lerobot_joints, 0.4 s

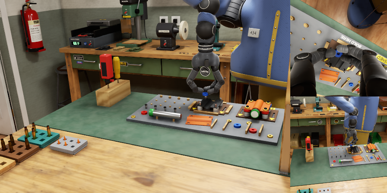R joints 126 21 -120 133 -56 14 61, 530 -33 63, 1 0 -100, -73 69 0, 7, tips 0 -19 159, 15 4 159, -15 17 161. Torso joints 635. Camera 1516 794 515, -59 -74 -34, -77 64 -6
{"j1.pos": 125.9, "j2.pos": 20.7, "j3.pos": -120.1, "j4.pos": 132.8, "j5.pos": -56.3, "j6.pos": 13.9, "j7.pos": 60.9, "grip.pos": 5, "thumb_x.pos": 0.0, "thumb_y.pos": -19.0, "thumb_z.pos": 159.2, "index_x.pos": 15.2, "index_y.pos": 4.2, "index_z.pos": 158.5, "middle_x.pos": -15.2, "middle_y.pos": 17.0, "middle_z.pos": 161.0, "t1.pos": 634.7}

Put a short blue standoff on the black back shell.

{"j1.pos": 125.3, "j2.pos": 20.1, "j3.pos": -120.2, "j4.pos": 132.5, "j5.pos": -56.5, "j6.pos": 13.7, "j7.pos": 61.1, "grip.pos": 0, "thumb_x.pos": 0.0, "thumb_y.pos": -15.4, "thumb_z.pos": 157.0, "index_x.pos": 15.2, "index_y.pos": 4.0, "index_z.pos": 158.6, "middle_x.pos": -15.2, "middle_y.pos": 10.9, "middle_z.pos": 157.9, "t1.pos": 634.7}
